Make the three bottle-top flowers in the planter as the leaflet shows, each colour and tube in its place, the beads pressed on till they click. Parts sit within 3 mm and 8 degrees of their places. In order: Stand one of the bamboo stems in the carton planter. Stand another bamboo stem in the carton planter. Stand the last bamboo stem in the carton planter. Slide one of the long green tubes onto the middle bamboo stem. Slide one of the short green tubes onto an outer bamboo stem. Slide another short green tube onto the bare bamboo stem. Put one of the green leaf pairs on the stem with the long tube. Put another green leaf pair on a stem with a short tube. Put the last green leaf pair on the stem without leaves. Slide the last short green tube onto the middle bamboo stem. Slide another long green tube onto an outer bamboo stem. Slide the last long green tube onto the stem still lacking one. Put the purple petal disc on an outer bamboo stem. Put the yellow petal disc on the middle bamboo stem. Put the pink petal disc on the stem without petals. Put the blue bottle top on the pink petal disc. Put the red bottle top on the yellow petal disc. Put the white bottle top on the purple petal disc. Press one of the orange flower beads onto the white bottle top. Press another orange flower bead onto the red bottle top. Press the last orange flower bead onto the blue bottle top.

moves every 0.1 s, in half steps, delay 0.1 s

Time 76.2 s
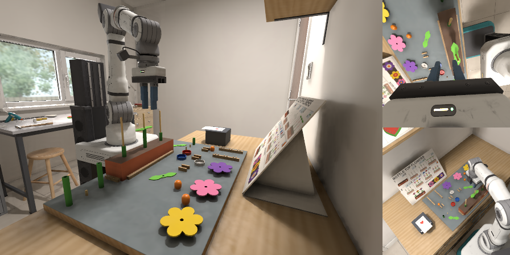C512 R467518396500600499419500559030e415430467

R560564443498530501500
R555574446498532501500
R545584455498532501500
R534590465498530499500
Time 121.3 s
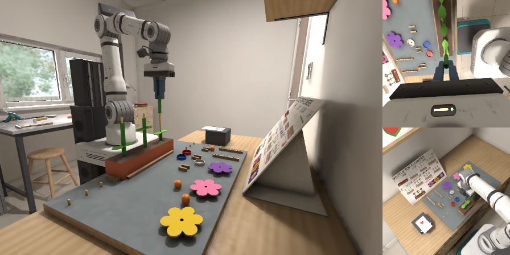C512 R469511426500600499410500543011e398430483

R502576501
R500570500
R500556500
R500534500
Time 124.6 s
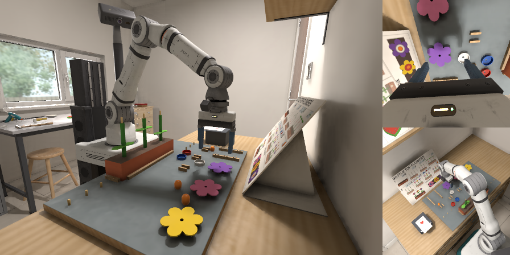C512 R522551388500600500410500543090e456448437

R510524493
R501512498
hold
hold
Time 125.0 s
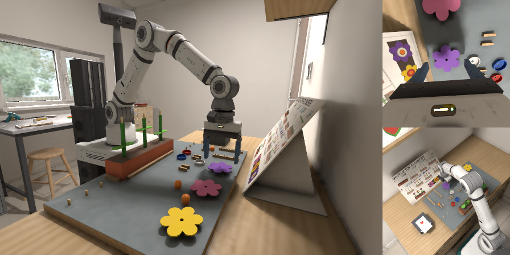C512 R525557386500600500410500543090e460452435

hold
R500514500
R500530500
R500536500
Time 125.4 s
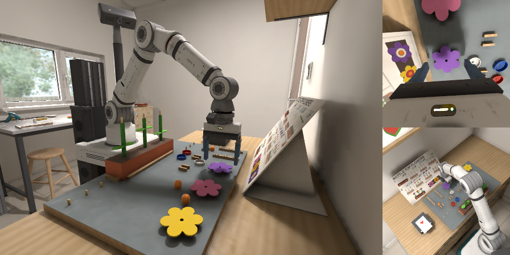C512 R525559386500600500410501543090e461452434

R500528500
R498518501
R500510500
hold
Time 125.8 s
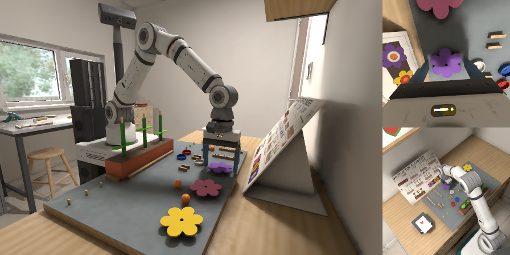C512 R525564386501600500410501543090e463454433

hold
R498500501500500500480
hold
hold
hold
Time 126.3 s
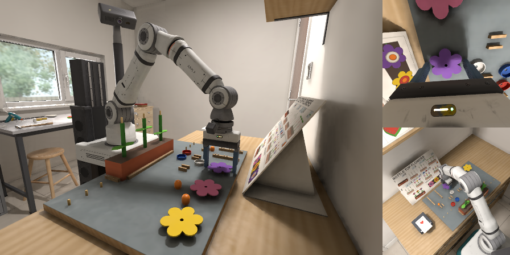C512 R525565386501600500410501543080e463455433

R500498500500500500492
hold
hold
R500500500500500500504
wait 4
R500474500
R494448500
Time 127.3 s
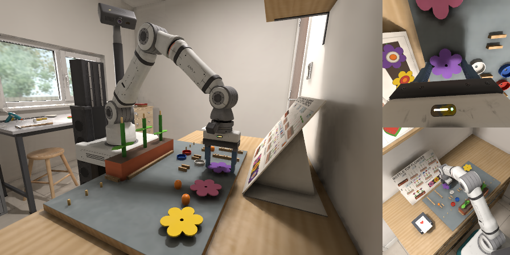C512 R525564386501600500410501543074e463455433

R470428498
R443424498
R422428496
R411436495
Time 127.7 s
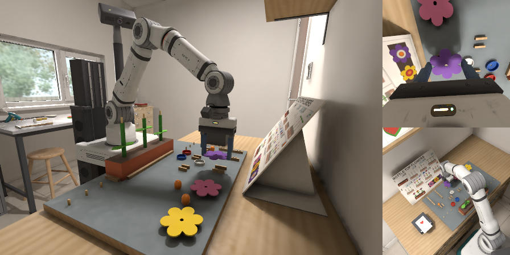C512 R519552385501600499410501543074e455448436

R404444493
R402446493
R402446493
R404446493
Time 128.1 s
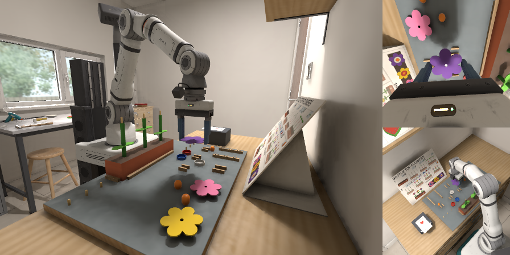C512 R500539384501600499410501543074e440439443

R402446493
R402446493
R403446495
R404446493
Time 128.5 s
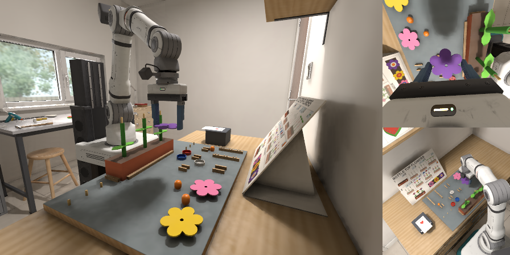C512 R479528383501600499410501543074e427433451

R402448493
R402450493
R407462494
R419478493
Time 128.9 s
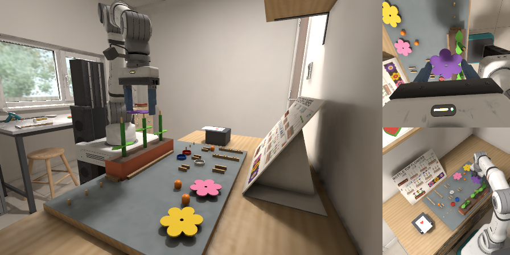C512 R459517382501600499410501543074e417430460

R448508494
R478532496
R496536499
R500522500
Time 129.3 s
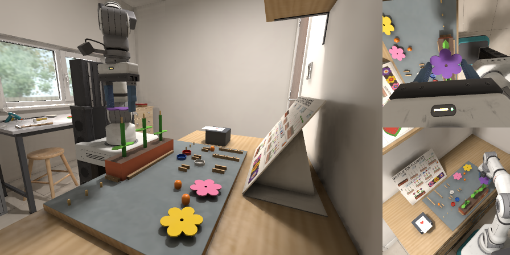C512 R447518381500600500410501543074e414430462

hold
hold
hold
R499502498
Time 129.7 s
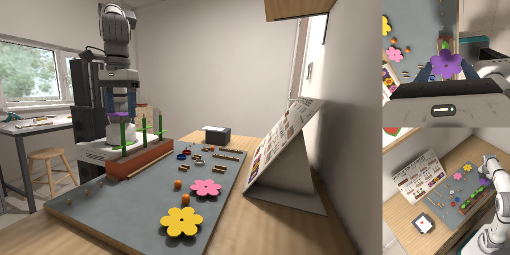C512 R447521381500600499410500543074e415430462

R499506498
R500510500
R500510500
R500510500
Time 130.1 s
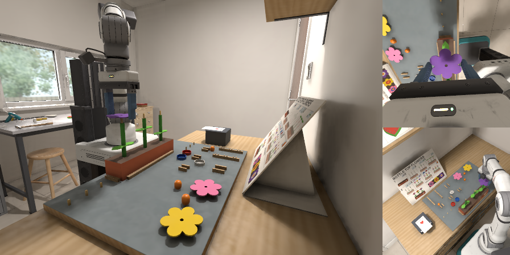C512 R447522380500600499410500543074e415430461

R500508500
R500508500
R500510500
R500512500
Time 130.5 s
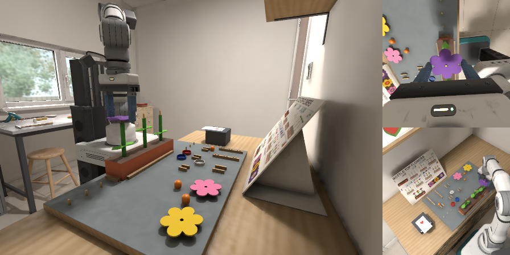C512 R447524380500600499410500543074e415430460

R500510500
R501510502
R502510501
R502508499
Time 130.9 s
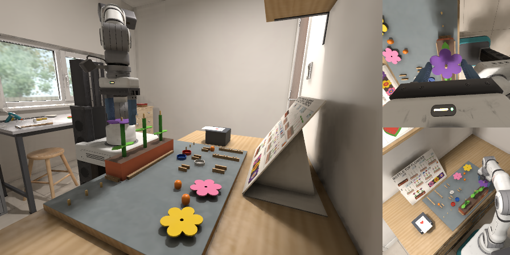C512 R448526381500600500410500543074e415430459

R500504500
hold
hold
hold
R500500500500500500514
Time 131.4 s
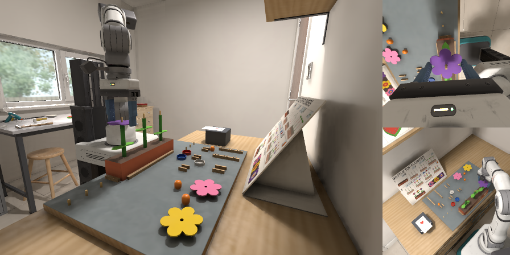C512 R448527381500600499410501543074e416430459

hold
hold
hold
hold
hold
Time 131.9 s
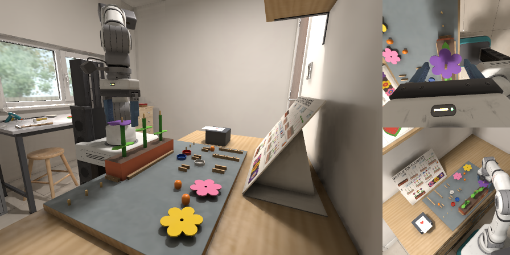C512 R448527381500600499410501543088e416430459

R500486500
R500462500
R503434497
R507414489
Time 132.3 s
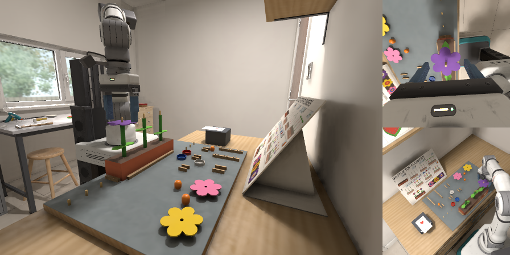C512 R448522381500600499410501543088e415430460

R523430470
R545472447
R562520428500500500503
R565548424
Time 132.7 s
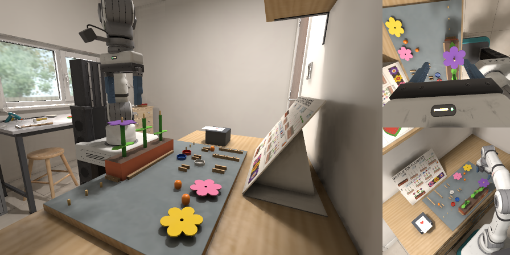C512 R454511373500600499410501543088e416431458

R562560428500500500500
R560564428
R560566428
R561566430
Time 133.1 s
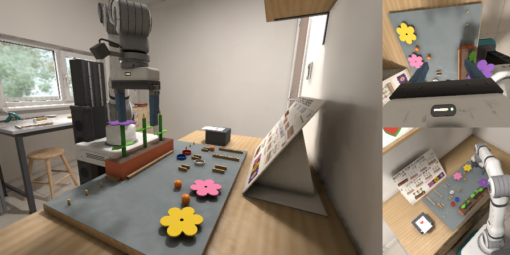C512 R467523358500600500410500543091e426437439

R561564430
R560566428
R560566428
R560564428
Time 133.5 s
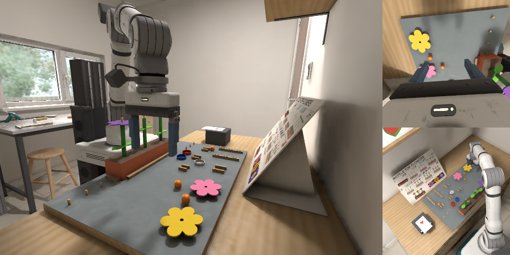C512 R480537343500600500410500543091e437447423

R559564431
R557562433
R548558444
R534550459
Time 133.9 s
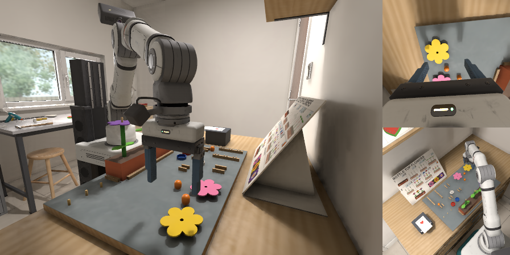C512 R492549329500600500410500543091e446463408

R518538476
R507524489
R503512497
hold
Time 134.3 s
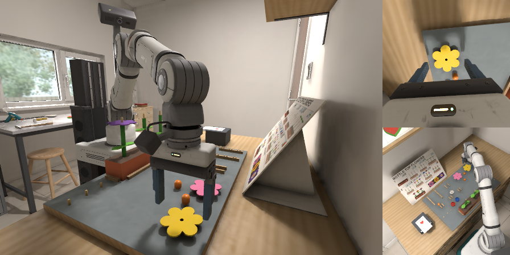C512 R495556325500600500410500543091e451472402

hold
hold
R498514501
R498530501
R500536500
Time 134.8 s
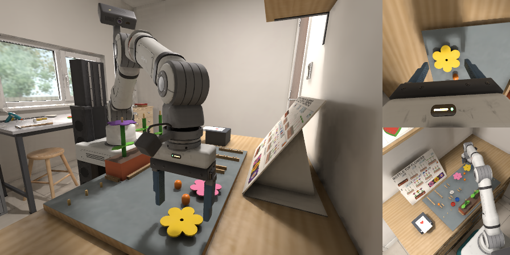C512 R496557325500600499410501543091e451472402

R500528500
R500518500
R500510500
hold
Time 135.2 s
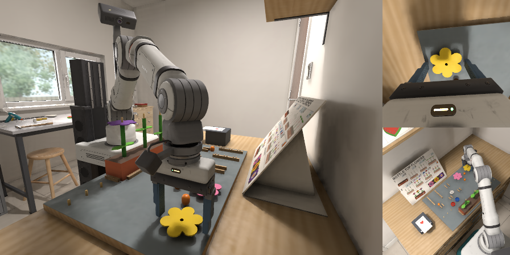C512 R495564325500600499410500543091e451474401

hold
R498500501500500500479
hold
hold
hold
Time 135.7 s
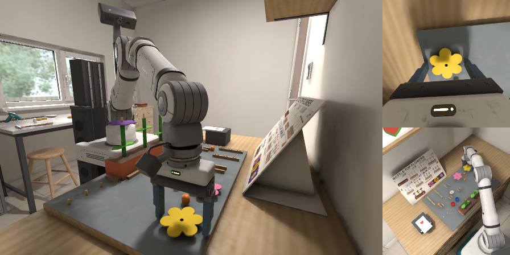C512 R495564325500600499410500543090e451474401

hold
R500498500500500500492
hold
hold
R500500500500500500504
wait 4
R500474500
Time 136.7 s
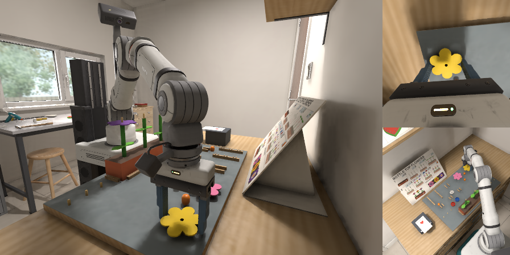C512 R495564325500600499410500543074e451474401

R500446500
R497414505
R495400512
R488394524
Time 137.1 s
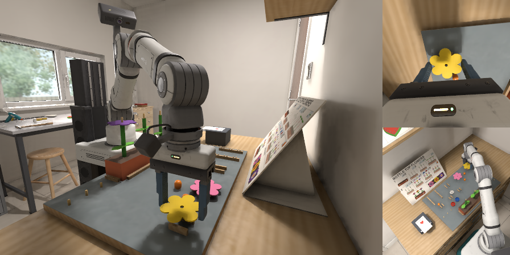C512 R495555325500600499410501543074e450471403

R482398537
R474408554
R468420568
R464436582
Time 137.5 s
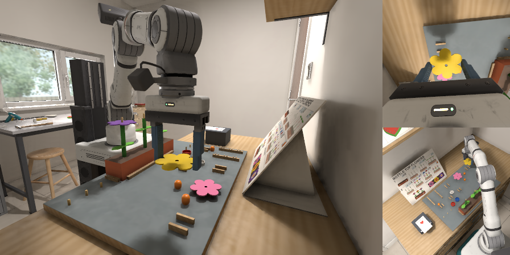C512 R492534332500600499410501543074e445459412

R458450590
R455466597
R454478599
R453484601
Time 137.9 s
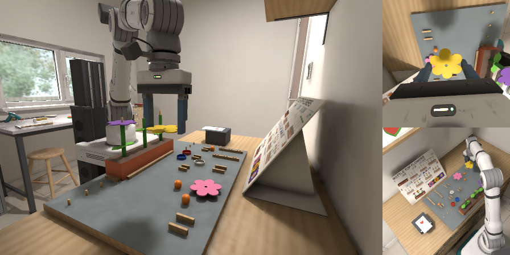C512 R483523350500600499410501543074e436444429

R453488601
R453488601
R452488600
R452488600
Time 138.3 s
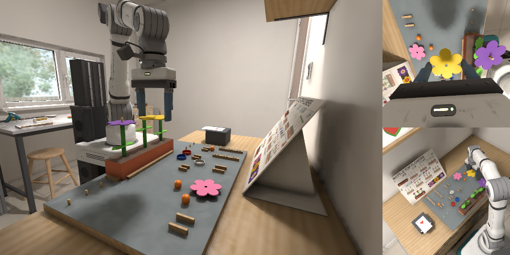C512 R473520371500600499410501543074e426434447

R452488600
R455490597
R460494591
R467502572
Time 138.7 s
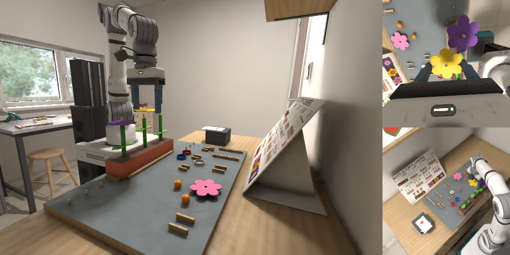C512 R464518392501600499410501543074e415430466

R477510549
R488514524
R496512507
R500508500
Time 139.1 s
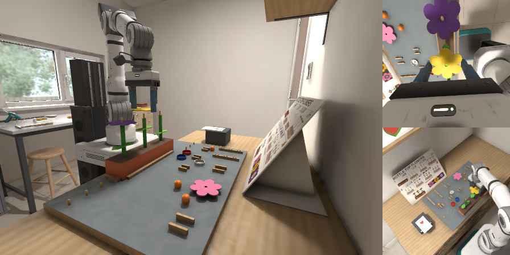C512 R458520403500600499410501543074e409429475

hold
hold
hold
R500502500
R500506500
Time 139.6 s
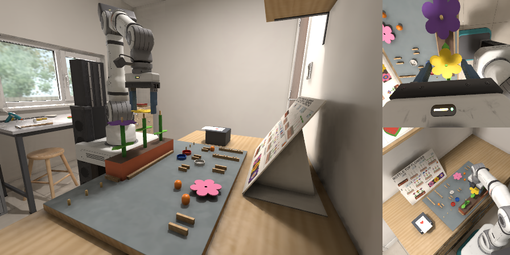C512 R458521403500600499410500543074e409429475

R501508502
R500510500
R500510500
R500508500
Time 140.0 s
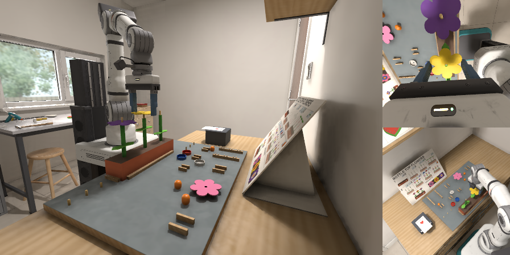C512 R458523403500600499410500543074e409429474

R500508500
R500510500
R500510500
R501510502
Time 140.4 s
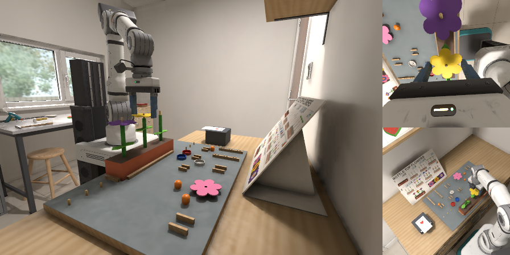C512 R458525403500600499410500543074e410429473

R501510502
R500512500
R500508500
R500504500
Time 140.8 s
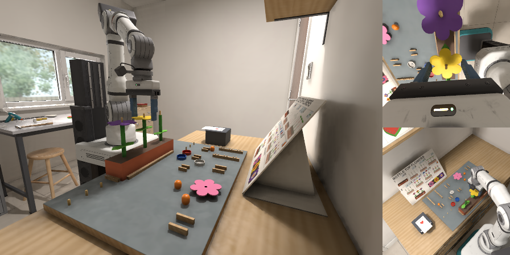C512 R458527403500600499410500543074e410429473

hold
hold
R500502500500500500514
hold
hold
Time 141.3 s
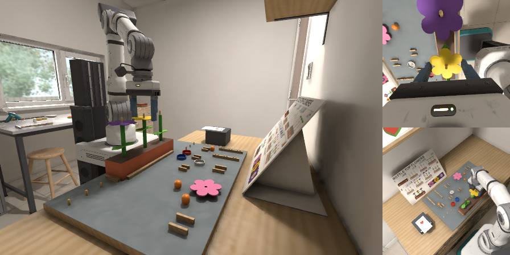C512 R458527403500600499410501543075e410429473

hold
R500486500
R500460500
R503432497
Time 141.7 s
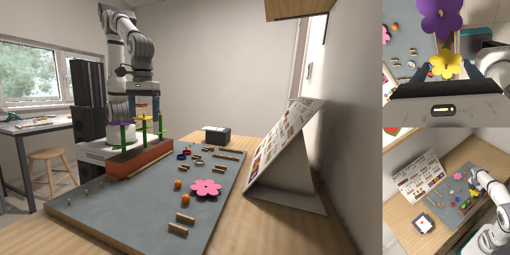C512 R458527403500600499410500543088e410429473

R510412491
R528428473
R550470452
R568516434500500500503
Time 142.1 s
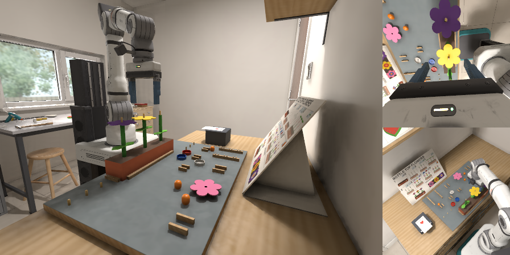C512 R461511401500600499410501543088e409429475

R573544430
R572556433500500500500
R570560433
R570562433
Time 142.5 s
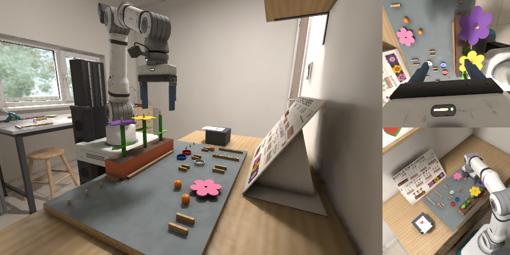C512 R475517388500600499410500543091e421431458

R570560433
R570560433
R572560433
R570562433
